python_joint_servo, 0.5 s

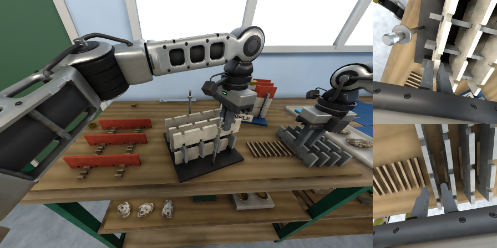R joints 119 52 -121 87 -73 83 17, 486 -322 925, 0 0 -100, 22 -98 0, 24. L joints 106 2 -89 71 105 -96 10, 450 -52 987, 0 0 -100, 87 50 0, 8. Torso joints 323. Base. Head 10 36. Camera 127 15 1212, 80 14 -58, 17 -99 0
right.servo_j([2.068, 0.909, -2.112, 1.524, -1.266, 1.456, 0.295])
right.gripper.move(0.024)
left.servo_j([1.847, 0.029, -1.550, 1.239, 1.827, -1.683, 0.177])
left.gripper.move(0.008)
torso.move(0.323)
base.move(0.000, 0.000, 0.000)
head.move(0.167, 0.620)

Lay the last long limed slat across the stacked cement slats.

right.servo_j([2.024, 0.914, -2.120, 1.535, -1.291, 1.407, 0.303])
left.servo_j([1.811, 0.031, -1.569, 1.260, 1.800, -1.659, 0.187])
left.gripper.move(0.000)
head.move(0.166, 0.620)
